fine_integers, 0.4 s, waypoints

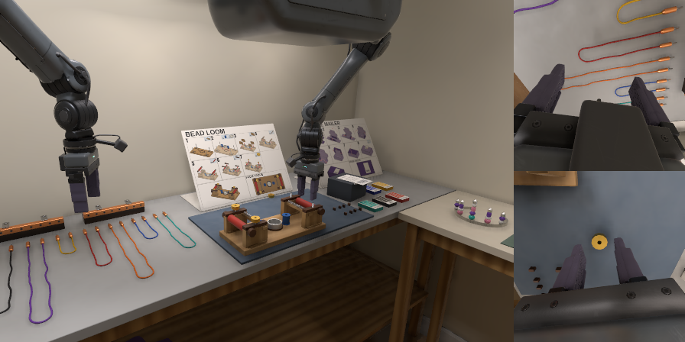R 327 -363 57, 0 0 -100, 98 21 0, 42. L 390 324 160, 0 0 -100, 91 -41 0, 94. Base. Camera -459 417 457, 78 -56 -28, -57 -82 2
32716,-36343,5650,-19801,-24379,-10,4161,38984,32385,15969,-26325,-17115,-2,9400,0,0,0

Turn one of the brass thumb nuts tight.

32745,-36335,3763,-19797,-24406,-22,4161,39013,32338,15964,-26329,-17118,3,9400,-10,-3,-1
